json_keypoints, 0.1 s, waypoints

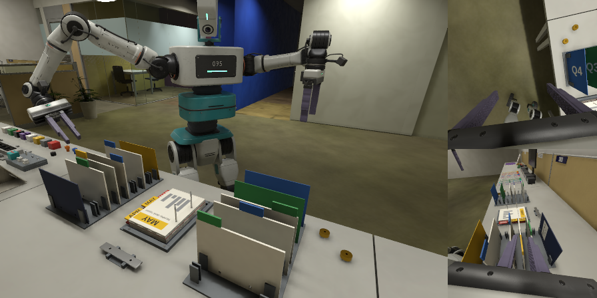R 167 -600 225, 73 39 -57, 35 -92 -18, 27. L 520 201 302, 0 0 -100, 49 -87 0, 128. Base. Camera 1130 -510 512, -81 45 -38, 48 87 1
{"right": {"points": [80.0, -646.9, 293.2, 158.9, -578.7, 229.3, 175.6, -622.1, 221.0]}, "left": {"points": [520.2, 200.5, 421.6, 556.3, 135.9, 301.7, 484.1, 265.1, 301.6]}, "base": [0.0, 0.0, 0.000]}

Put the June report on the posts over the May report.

{"right": {"points": [63.8, -664.6, 209.2, 137.0, -590.4, 145.3, 162.1, -630.4, 145.0]}, "left": {"points": [519.8, 200.5, 421.7, 555.4, 135.1, 302.0, 484.5, 265.0, 301.4]}, "base": [0.0, 0.0, -0.001]}
